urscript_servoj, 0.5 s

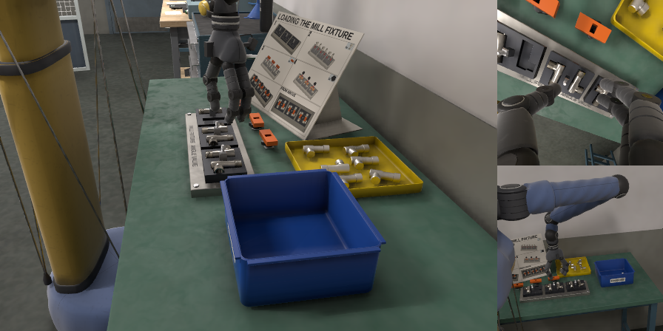R joints 91 59 -126 133 -66 -23 -144, 449 -351 120, -3 -6 -100, 55 -84 3, 67, tips 0 -46 177, 15 44 178, -15 44 178. Torso joints 933. Base. Camera 485 -1256 456, 2 88 -47, 100 -2 0
servoj([1.5842, 1.0343, -2.1988, 2.3158, -1.1585, -0.3970, -2.5122])
rq_move(143)
set_thumb([0.000, -0.046, 0.177])
set_index([0.015, 0.044, 0.178])
set_middle([-0.015, 0.044, 0.178])
set_torso([0.933])
set_base([0.000, 0.000, 0.0000])

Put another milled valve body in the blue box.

servoj([1.4982, 0.7354, -2.2064, 2.3745, -1.1656, -0.5225, -2.7828])
rq_move(142)
set_index([0.015, 0.045, 0.178])
set_base([0.000, 0.000, 0.0001])
